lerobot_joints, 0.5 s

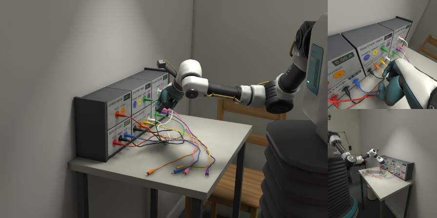R joints 0 46 105 12 -78 107, 463 -515 143, 49 13 -86, 10 -99 -10, 7, tips 18 31 106, 18 63 108, 7 44 74, -10 41 66, -22 39 59. Torso joints 439. Base. Camera 393 963 621, 3 -95 -30, -100 -4 2
{"j1.pos": 0.4, "j2.pos": 46.3, "j3.pos": 105.4, "j4.pos": 11.7, "j5.pos": -78.5, "j6.pos": 107.1, "grip.pos": 7, "thumb_x.pos": 17.5, "thumb_y.pos": 31.1, "thumb_z.pos": 106.3, "index_x.pos": 17.9, "index_y.pos": 62.9, "index_z.pos": 107.7, "middle_x.pos": 6.5, "middle_y.pos": 43.6, "middle_z.pos": 73.9, "ring_x.pos": -9.9, "ring_y.pos": 40.5, "ring_z.pos": 65.8, "little_x.pos": -21.5, "little_y.pos": 39.3, "little_z.pos": 59.4, "t1.pos": 439.0, "forward.pos": 0.0, "left.pos": 0.0, "turn_left.pos": 0.0}

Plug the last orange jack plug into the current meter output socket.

{"j1.pos": -5.3, "j2.pos": 34.1, "j3.pos": 112.4, "j4.pos": 6.6, "j5.pos": -68.7, "j6.pos": 87.6, "grip.pos": 7, "thumb_x.pos": 17.5, "thumb_y.pos": 31.3, "thumb_z.pos": 106.3, "index_x.pos": 17.9, "index_y.pos": 62.7, "index_z.pos": 107.6, "middle_x.pos": 6.5, "middle_y.pos": 43.6, "middle_z.pos": 74.0, "ring_x.pos": -10.0, "ring_y.pos": 41.3, "ring_z.pos": 65.0, "little_x.pos": -21.1, "little_y.pos": 39.5, "little_z.pos": 59.1, "t1.pos": 439.0, "forward.pos": 0.1, "left.pos": 0.0, "turn_left.pos": 0.0}
